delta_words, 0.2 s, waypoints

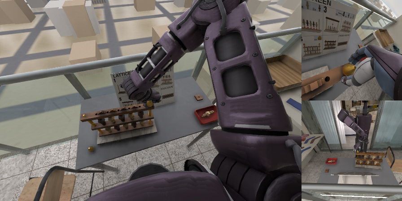R -5 444 304, -6 100 -6, 68 9 73, 41, tips 13 12 105, 20 66 105, 6 66 105, -8 34 55, -18 33 49. Base. Head -15 54. Camera 722, 0 81 58, 100 0 0

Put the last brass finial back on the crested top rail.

R up 11 tipaway 0 open 1t500500500i501501500m500500500r500500500l500500499 B500500500 E503498
